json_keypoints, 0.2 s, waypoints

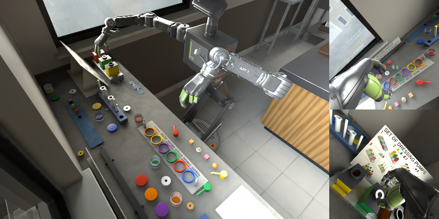R 519 -558 166, 5 -2 -100, 97 25 5, 47, tips 15 15 124, 23 78 125, 6 78 125, -10 40 65, -22 40 58. L 424 326 348, -1 0 -100, -100 0 1, 58, tips 15 -11 124, 24 -83 125, 7 -83 125, -10 -40 66, -22 -39 60. Base. Camera 872 785 962, -38 -57 -73, -83 55 1
{"right": {"points": [513.2, -554.9, 286.0, 486.9, -566.0, 164.7, 552.1, -549.2, 167.8], "thumb": [15.1, 15.5, 124.3], "index": [23.5, 77.9, 125.4], "middle": [5.8, 77.9, 125.0], "ring": [-9.7, 40.4, 65.4], "little": [-22.0, 39.9, 58.5]}, "left": {"points": [425.7, 325.9, 468.0, 385.7, 326.5, 348.4, 463.3, 326.4, 347.6], "thumb": [14.7, -10.6, 124.3], "index": [24.1, -83.2, 125.2], "middle": [6.7, -83.1, 125.3], "ring": [-9.7, -40.1, 65.8], "little": [-21.6, -38.8, 59.6]}, "base": [0.0, 0.0, 0.000]}

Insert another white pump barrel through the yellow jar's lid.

{"right": {"points": [526.5, -510.4, 295.5, 500.1, -523.7, 174.4, 564.5, -503.4, 177.0], "thumb": [14.5, 15.9, 124.1], "middle": [5.8, 77.7, 125.0], "ring": [-9.7, 40.5, 65.6], "little": [-21.0, 38.9, 59.4]}, "left": {"points": [425.9, 326.3, 467.9, 385.8, 326.6, 348.3, 463.6, 326.6, 347.5], "thumb": [14.8, -11.2, 124.5], "index": [24.1, -83.4, 125.2], "middle": [6.6, -82.5, 125.3], "ring": [-9.8, -40.0, 65.8], "little": [-21.4, -38.8, 59.6]}, "base": [0.2, -0.1, 0.000]}
